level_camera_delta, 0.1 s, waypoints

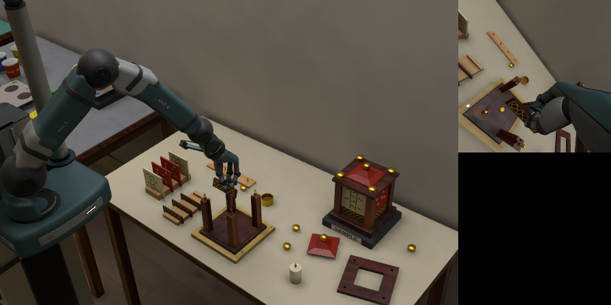R -81 1136 1392, -3 95 -30, 69 23 68, 3, tips 15 37 125, 24 54 126, 7 55 125. Base. Camera 1361, -4 59 81, 100 7 0

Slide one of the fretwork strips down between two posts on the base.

R480515480499500502497t501504499i499497499m500498499 B500500500
